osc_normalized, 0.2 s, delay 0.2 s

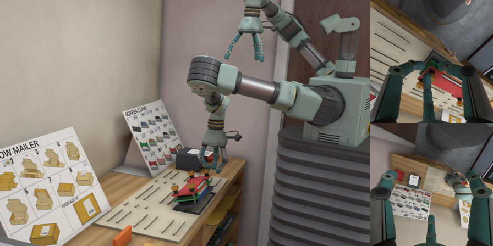R 381 -4 512, 0 0 -100, 0 100 0, 142, tips 0 -82 147, 71 41 147, -71 41 147. L 397 195 111, 1 -1 -100, -98 21 -1, 27, tips 0 25 146, 21 -12 146, -5 -14 140. Base. Camera -284 1517 577, 51 -83 -20, -84 -53 6

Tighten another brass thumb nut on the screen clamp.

[0.001, 0.018, 0.000, 0.000, 0.000, 0.000, -1.00, 0.000, 0.000, 0.000, 0.000, 0.000, 0.000, 0.000, 0.000, 0.000, 0.039, 0.023, 0.002, -0.011, -0.006, 0.662, 0.10, 0.000, 0.000, 0.000, 0.000, 0.000, 0.000, -0.036, 0.008, -0.007, 0.001, 0.001, 0.004]
